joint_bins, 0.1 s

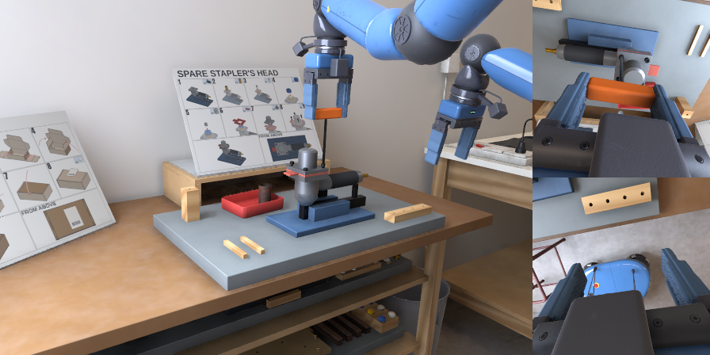R joints -8 4 109 -2 -102 9, 490 -165 203, 20 -1 -98, -3 -100 0, 94. L joints -16 44 65 0 -108 -169, 649 57 291, 0 0 -100, 7 100 0, 75. Torso joints 845. Base. Camera -100 740 419, 79 -56 -27, -57 -82 2

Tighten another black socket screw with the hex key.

128 128 128 128 128 128 255 128 128 128 128 128 161 179 128 128 128 128
